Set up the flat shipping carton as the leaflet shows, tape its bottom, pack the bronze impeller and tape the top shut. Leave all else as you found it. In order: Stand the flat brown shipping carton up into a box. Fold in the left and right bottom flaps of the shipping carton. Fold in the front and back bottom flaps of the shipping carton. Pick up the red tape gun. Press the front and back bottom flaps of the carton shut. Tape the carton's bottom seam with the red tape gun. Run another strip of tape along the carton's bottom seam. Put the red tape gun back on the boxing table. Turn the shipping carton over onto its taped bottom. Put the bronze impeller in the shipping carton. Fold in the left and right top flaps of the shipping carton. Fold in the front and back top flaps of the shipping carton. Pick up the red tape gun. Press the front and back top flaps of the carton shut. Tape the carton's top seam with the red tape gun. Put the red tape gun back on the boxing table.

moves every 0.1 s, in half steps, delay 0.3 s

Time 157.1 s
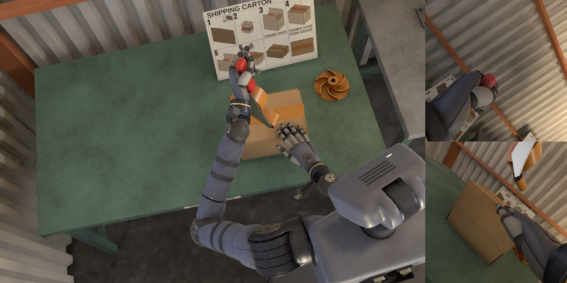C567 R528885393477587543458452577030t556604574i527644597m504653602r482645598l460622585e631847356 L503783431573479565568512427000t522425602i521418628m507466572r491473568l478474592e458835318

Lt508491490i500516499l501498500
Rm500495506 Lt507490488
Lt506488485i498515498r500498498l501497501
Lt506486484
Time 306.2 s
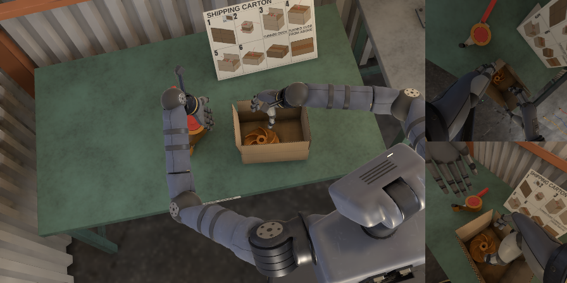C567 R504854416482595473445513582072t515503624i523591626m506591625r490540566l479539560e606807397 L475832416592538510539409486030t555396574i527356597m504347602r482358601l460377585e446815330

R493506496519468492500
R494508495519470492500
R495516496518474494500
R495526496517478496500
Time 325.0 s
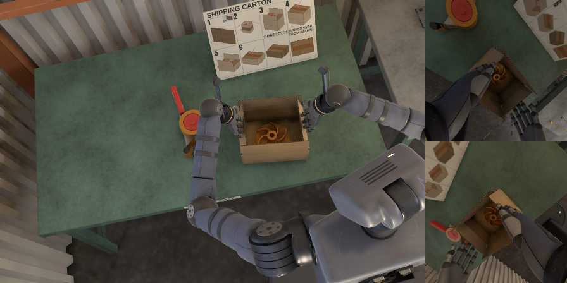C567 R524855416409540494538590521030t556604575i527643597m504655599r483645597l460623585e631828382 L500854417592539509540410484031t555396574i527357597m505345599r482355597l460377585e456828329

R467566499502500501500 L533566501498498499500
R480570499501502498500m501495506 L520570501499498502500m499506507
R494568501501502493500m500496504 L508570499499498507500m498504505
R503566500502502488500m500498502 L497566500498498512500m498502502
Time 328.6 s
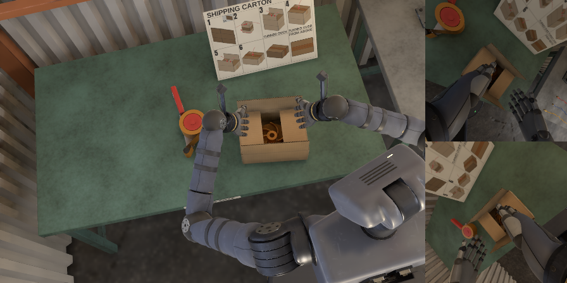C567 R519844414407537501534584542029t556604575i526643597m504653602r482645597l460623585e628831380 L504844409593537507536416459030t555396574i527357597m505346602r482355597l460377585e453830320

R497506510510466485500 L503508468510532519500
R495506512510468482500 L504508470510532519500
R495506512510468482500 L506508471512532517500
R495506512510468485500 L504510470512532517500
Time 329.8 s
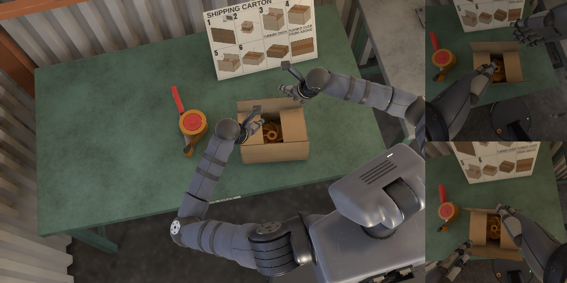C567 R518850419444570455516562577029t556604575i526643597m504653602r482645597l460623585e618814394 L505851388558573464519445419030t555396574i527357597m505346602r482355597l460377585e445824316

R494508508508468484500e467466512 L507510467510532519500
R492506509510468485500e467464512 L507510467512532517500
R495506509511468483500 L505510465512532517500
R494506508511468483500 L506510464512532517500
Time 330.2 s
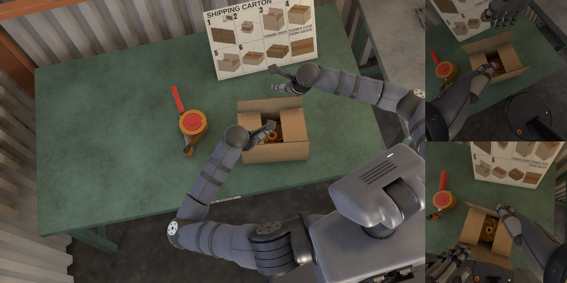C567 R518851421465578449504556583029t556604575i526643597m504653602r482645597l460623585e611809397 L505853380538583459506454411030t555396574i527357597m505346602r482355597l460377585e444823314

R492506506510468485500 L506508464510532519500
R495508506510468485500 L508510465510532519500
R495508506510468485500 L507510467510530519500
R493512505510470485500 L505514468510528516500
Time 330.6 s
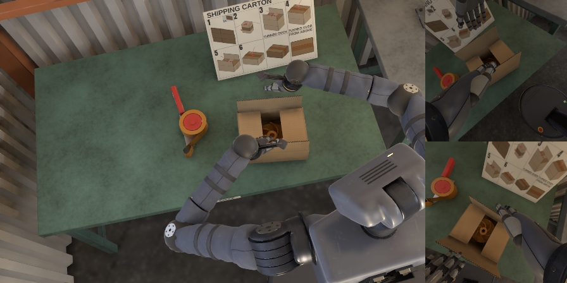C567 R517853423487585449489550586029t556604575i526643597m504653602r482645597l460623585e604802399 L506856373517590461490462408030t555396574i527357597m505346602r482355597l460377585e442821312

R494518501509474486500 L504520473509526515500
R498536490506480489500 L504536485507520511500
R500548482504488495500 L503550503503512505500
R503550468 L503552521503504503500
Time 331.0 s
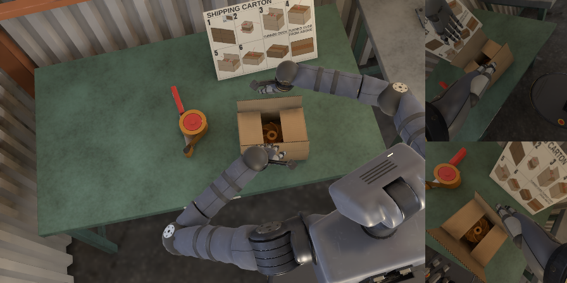C567 R517856424508589454475546585029t556604575i526643597m504653602r482645597l460623585e597799398 L506859366496594467475467409030t555396574i527357597m505346602r482355597l460377585e441820309

R503540456 L503546534506498499500
R503528443500500500500e515518497 L504536545510494498500
R502520434 L504530552513492497500r500502502
R502526434i501497503 L504534552514490496500m499499498
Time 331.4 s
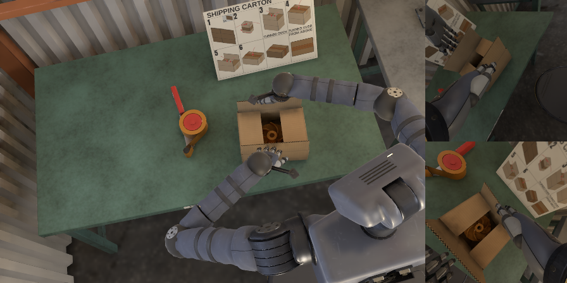C567 R517865419515589457470545584030t556604575i526644596m504653602r482645597l460623585e595803396 L506869368490595470469469410030t555396574i527357597m505346602r482355597l460377585e442823308

R501536442i502496505 L503546549514490496500m498499498r500499498
R503544453i503494508 L505558541514490496500m497498497r500498498
R502550463i503493508 L506564531513490497500m497496496
R502550473i503495507 L505560519511490499500m497494494
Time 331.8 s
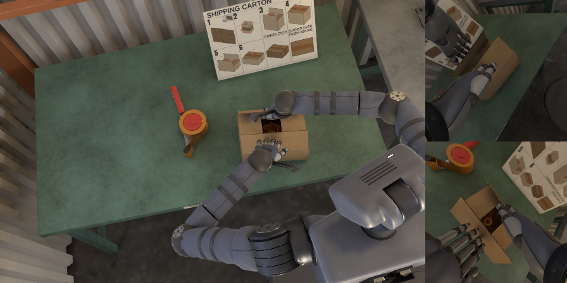C567 R517870407514590458471544585032t556604575i525648591m504655600r482645597l460623585e598807395 L508876378494598479474478406028t555396574i527357597m506350606r482357600l460377585e446827309

R500546484i502495506m501497504 L504552514510492498500m497495495r500499499
R501536493m502496505 L502540507504494498500m498498497r500499498
Ri499499501 L500524503m498499498
R499498504i498502497m503494507 L496498499494500501500
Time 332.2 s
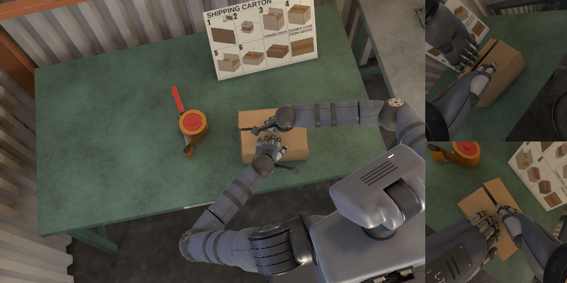C567 R518879401514590459470543585031t556604575i528643597m503657597r482645597l460623585e598813393 L509888384498599489479489403030t555396574i527357597m505345600r482355597l460377585e451832307

R500480510m503494507 L494472492490504502500m499501502r500499499
R499458520i499502497m503494507e497472516 L491444482485506503500m499504505
R497442532m503494507 L490426471480508502500m500503504r500498497
R499432546 L492418460479510503500m500504505r500498497e467460522
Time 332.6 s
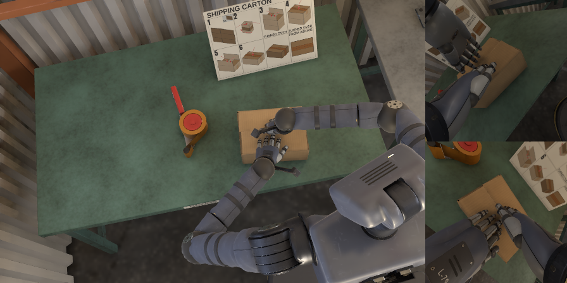C567 R517880401514590459470544585030t556604575i527642599m504655599r482645597l460623585e598814392 L510890384498600490480490403032t555396574i527357597m503342596r482355598l460377585e452834305

R498428550 L493416452482510503500m500504505
R500420541m499501499 L495410462487506503500m501502503r500498498
R499416523m498504496 L498408475493504502500m501501501
R500432510 L500426487496502502500r500498497
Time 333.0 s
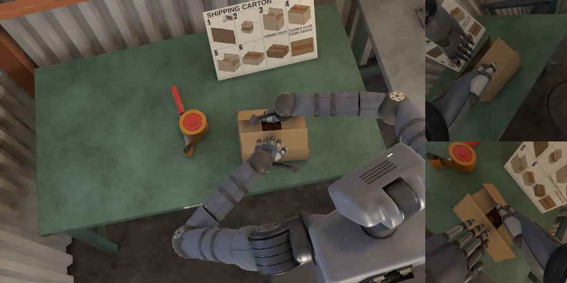C567 R517868408515589458470545584027t556604575i527643597m507649606r482645597l460623585e598808395 L508874377495598479474479406030t555396574i527357597m503345600r482355598l460377585e446828308

R500454503m499502497 L501452496
R500478500 L500476500r500501501
hold
hold
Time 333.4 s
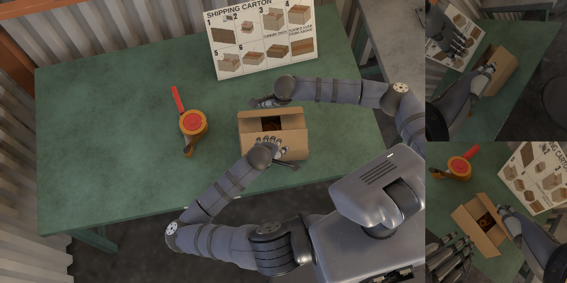C567 R517853413515589457470545584029t556604575i527643597m505653603r482645597l460623585e598800398 L507858373493597476472475407029t555396574i527357597m504347603r482354596l460377585e442822312

R500500500 Lr500501501
Lt501500500
Lt514509503i499501501m500501500
Lt529536517i497506505m500503502r501502502
Lt523570533i495510508m500513506r503504502l503499500
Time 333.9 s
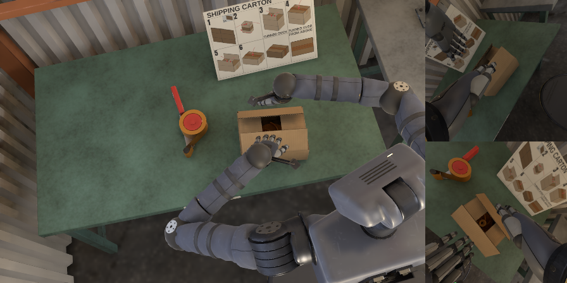C567 R517851413515589457470545584029t556604575i527643597m505653602r482645597l460623585e598799399 L507856373493597475472474408029t555396574i527357597m504347602r482355597l460377585e442821313

Lt489597538i495511508m500518505r504510505l506499499
Lt443602521m500517503r504509504l508498499
Lt439573502l506499499
Lt457538491r501504501
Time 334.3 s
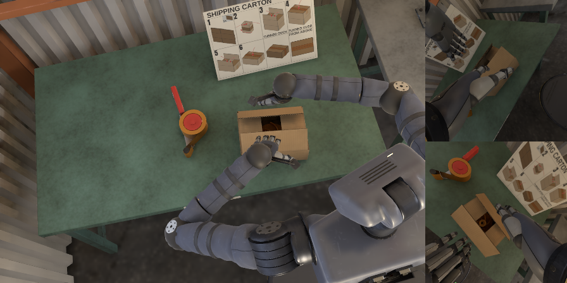C567 R517851413515589457470545584029t556604575i527643597m505653602r482645597l460623585e597799399 L507856373493597475472474408068t584443598i523365604m504356607r484359600l462376584e442821313

Lt481516490
Lt496507494
Rt501500500 Lt495504496
Rt518487505i499498503m500499502r500500501 Lt497501498
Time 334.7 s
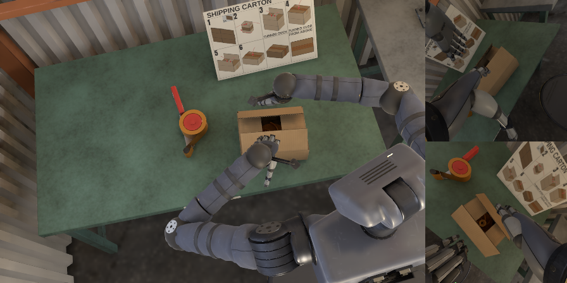C567 R517851413515589457470545584029t556604575i527643597m505653602r482645597l460623585e597799399 L507856373493597475472474408096t521532612i521370607m504369609r487368604l468375584e442821313

Rt530457520i497493507m499496503r501497503l501500500 Lt497500499
Rt518423535i495490508m499485506r503492506l504501499
Rt480400536i496490507m499480504r504491505l507502498
Rt437402516i497493504m500487501r504493503l508502498
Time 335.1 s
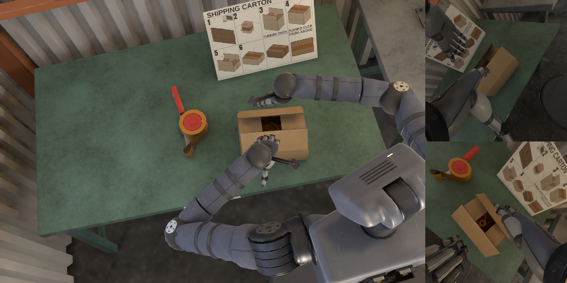C567 R517851413515589457470545584034t565598577i526642598m505653603r482645597l460623585e597799399 L507856373493597475472474408096t515536606i521370607m504369609r487369604l469375584e442821313

Rt441433498m500495499
Rt462466490m500497500r501496501
Rt485487491
Rt494495495
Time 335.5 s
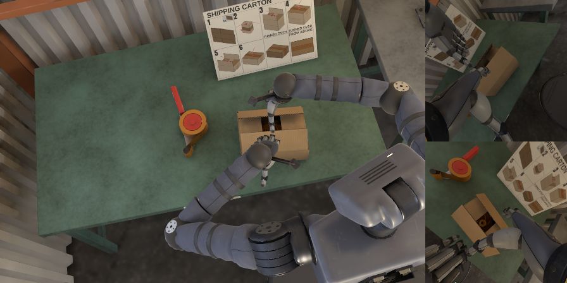C567 R517851413515589457470545584096t542486618i521631607m504633608r487635604l468625583e597799399 L507856373493597475472474408096t515536606i521370607m504369609r487369604l469375583e442821313

Rt495498497r500499500
Rt499499499 L500498500498500499500
R506500502501504498500 L500494500498498496500
R513502506503510500500 L497486500498498490500
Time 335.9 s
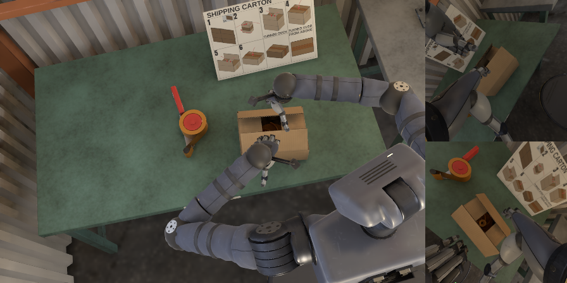C567 R517851413515589457470545584096t516464607i521630607m504630608r487631604l469625583e598799399 L507856373493597475472474408096t515536606i521370607m504369609r487369604l469375583e442821313

R525506510507516501500 L494478501494496482500
R534508512509522502500e536502506 L493468499492496475500
R544510516509528502500 L492460501491494470500
R549510519510532500500 L490456502490492465500
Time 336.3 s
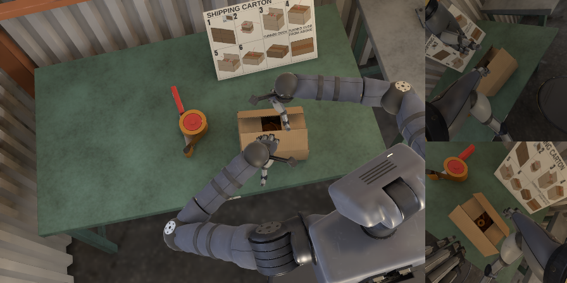C567 R519852414513590458474544586096t515464606i521630607m504630608r487631604l469625583e599799399 L507854373498596473471474408096t515536606i521370607m504369609r487369604l469375583e441820312

R550512518510532500500 L489456501489492463500
R547512518512532502500 L489456501489492463500
R547512518512532502500 L490456500489492463500
R549512519510532500500 L490458500488494464500
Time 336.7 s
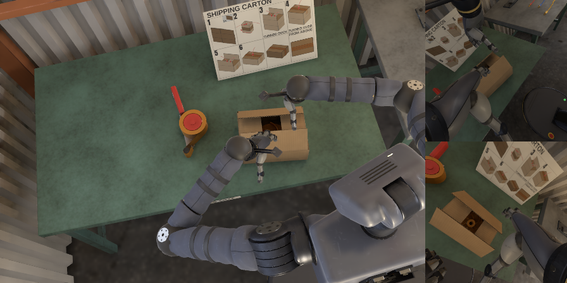C567 R528854417504593463493537593096t515464606i521630607m504630608r487631604l469625583e607800400 L506845373521592467470474408096t515536606i521370607m504369609r487369604l469375583e438816308

R549512519510532500500 L490458500488492464500
R549512519513532500500e535504498 L492458501489492463500
R547512518513532500500 L492458501488492464500
R547512518512532502500 L492458501490494465500
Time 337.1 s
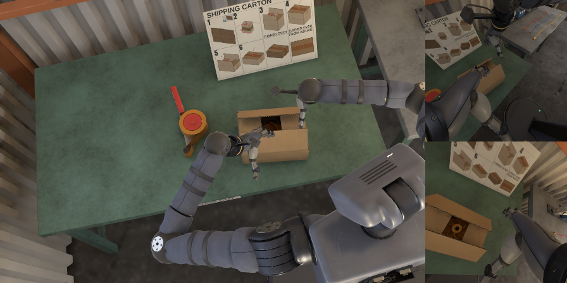C567 R538856422495596471516529594096t515464606i521630607m504630608r487631604l469625583e616803399 L504836373546580461468474409096t515536606i521370607m504369609r487369604l469375583e435813303

R547512518510534500500 L490458500491494464500
R549512519510532500500 L493460499489492463500
R547512518512532502500 L493460499488492464500
R548512517512532502500 L493460499488492464500
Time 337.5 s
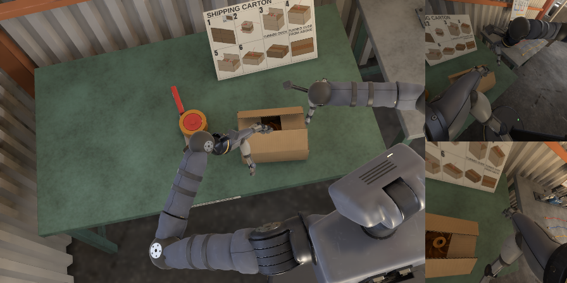C567 R548859426488598482538521590096t515464606i521630607m504630608r487631604l469625583e623804398 L503826373567561458466476409096t515536606i521370607m504369609r487369604l469375583e434812299

R547512518513532500500e522504495 L493460499489494463500
R547512518511534499500 L494460498489494463500
R544512518512532502500 L494460498488494464500
R547514518512532502500 L493462499488492464500
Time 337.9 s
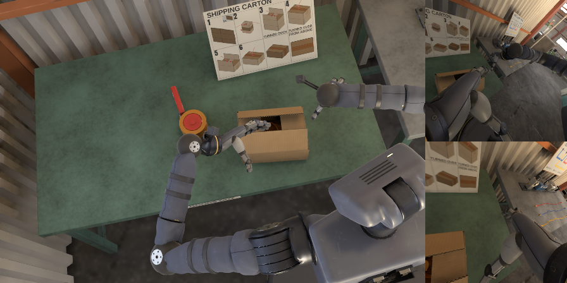C567 R558862430484599493558515580096t515464606i521630607m504630608r487631604l469625583e629807396 L502816373583537459465477409096t515536606i521370607m504369609r487369604l469375583e435813296

R547512518512532502500 L496460499489492463500
R547512518510534500500 L496460499489494463500
R547512518510532500500 L496460499488494464500
R546514517513532500500 L496462499488492464500
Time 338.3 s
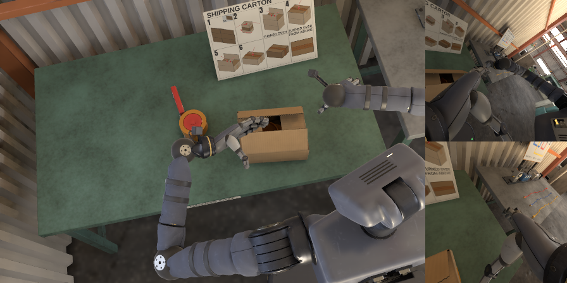C567 R568865434483598506576509564096t515464606i521630607m504630608r487631604l469625583e634809394 L501807372592510461464479409096t515536606i521370607m504369609r487369604l469375583e436817292

R546512517513532500500e512504495 L497460497489492463500
R546512517512532502500 L497460497489494463500
R546512520512532502500 L498460496489494463500e534540487
R544514518510532500500 L498462499490494465500e549556491
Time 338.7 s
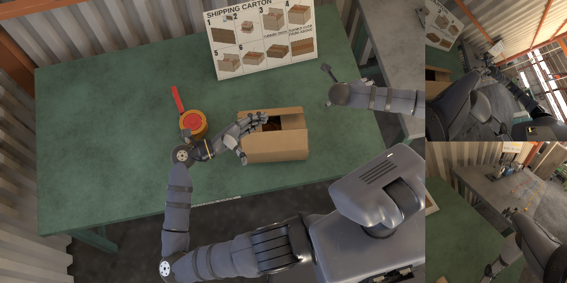C567 R578867439486597518589505545096t515464606i521630607m504630608r487631604l469625583e637811392 L500797373593482467463481409096t515536606i521370607m504369609r487369604l469375583e439821289

R540512517510530500500 L498466499490494468500e553556495
R531510513510524500500 L498472499492494475500e547544497
R521506509507516501500 L500480497494496482500e535530498
R512502505503508500500 L500488497497498487500e523520501
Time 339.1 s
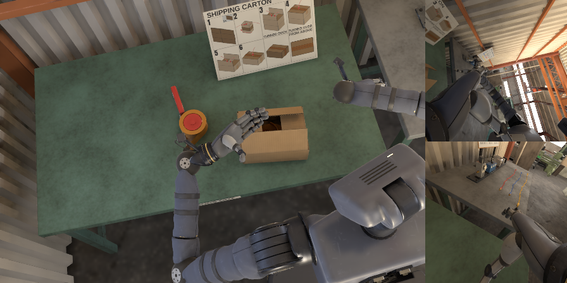C567 R588870443491595529597503523096t515464606i521630607m504630608r487631604l469625583e639813391 L500787372586456473463483409096t515536606i521370607m504369609r487369604l469375583e446829286

R506500502500504500500 Le512510502
L500498500
hold
hold
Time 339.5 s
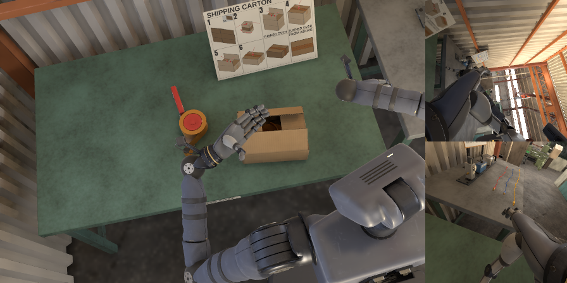C567 R592871445494594533599502512096t515464606i521630607m504630608r487631604l469625583e640814390 L499783372581445477463484408096t515536606i521370607m504369609r487369604l469375583e454836285

B500500501
B502500507
B506500517
B510500528
R496502502 B513500538
